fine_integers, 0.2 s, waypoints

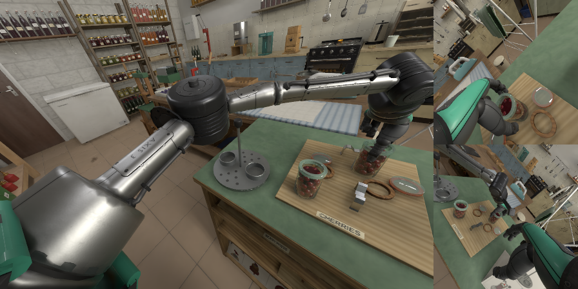R 423 -219 252, -1 0 -100, 96 27 -1, 70, tips 15 4 125, 24 89 126, 7 89 125, -10 40 66, -21 39 60. L 645 -111 93, 0 0 -100, -93 36 0, 70, tips 15 -4 124, 24 -89 126, 7 -89 125, -10 -41 66, -21 -39 59. Base. Camera 191 51 380, 64 50 -58, 53 -84 -14
42294,-21875,25214,-18953,-25014,91,6999,1517,441,12467,2380,8947,12561,651,8933,12534,-969,4004,6630,-2136,3918,5975,64530,-11131,9333,17787,-25833,4,6987,1533,-435,12428,2377,-8917,12558,655,-8927,12530,-975,-4054,6557,-2097,-3919,5932,0,0,0

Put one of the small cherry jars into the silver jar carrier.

42295,-21868,25219,-18954,-25015,90,7081,1529,418,12464,2376,8954,12558,678,9014,12531,-972,4009,6683,-2099,3916,6040,64571,-11139,9224,17789,-25832,8,6995,1532,-409,12426,2377,-8872,12555,678,-8927,12528,-978,-4028,6565,-2073,-3914,5919,-2,2,0
